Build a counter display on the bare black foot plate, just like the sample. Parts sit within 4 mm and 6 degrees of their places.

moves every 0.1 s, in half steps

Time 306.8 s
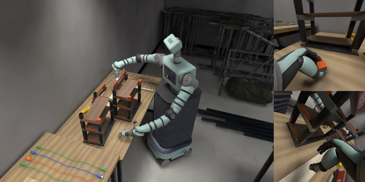C536 R458796686500600500507500400044t512511605i518568605m504567605e512751751 L476828551470570565591500541021t513477604i518444605m504444605e576780557

hold
Lt501490498
hold
L504494500
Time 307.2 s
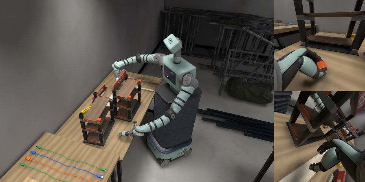C536 R458796686501600500507500400044t512511605i518568605m504567605e512751751 L476828551470570565591500541021t513478604i518445605m504444605e576780557

L502472500
L498446500500498500500
L482420500500494500500t501489497
L462400500500488502500t501487496i499508498
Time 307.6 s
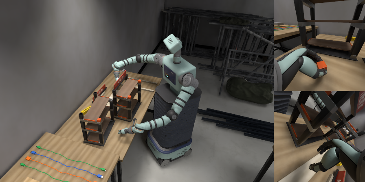C536 R458796686500600500507500400044t512511605i518568605m504567605e512751751 L474818550469570564590500543021t513478604i518445605m504444605e578779555

L444394500500482502500t501485496i499509498m500505499
L434394501500478500500i499510497
L436394506500476500500
L445390515500476502500t501490498i500507498m500504499
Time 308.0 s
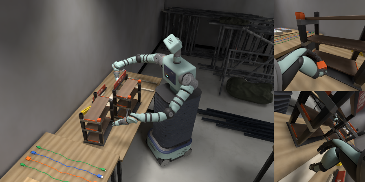C536 R458796686501600500507500400044t512511605i518568605m504567605e512751751 L460796551460571558582500557020t513477604i517445605m504444605e570771553

L463384530500474502500t501488497i500508498
L478382540500472500500t501486496m500504498
L491384547502472500500t502485495i500510497m500505498
L497384555502472502500
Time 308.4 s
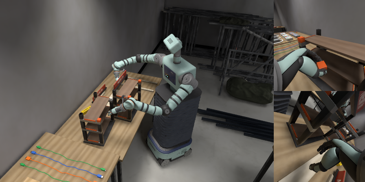C536 R458796686501600500507500400044t512511605i518568605m504567605e512751751 L453771558449570549569500572020t513477604i518445605m504444605e563766556

L501390566500468502500
L501396574500464500500t501485496e451472551
L502404584502460500500e448450541
L503414590502458500500e447432535
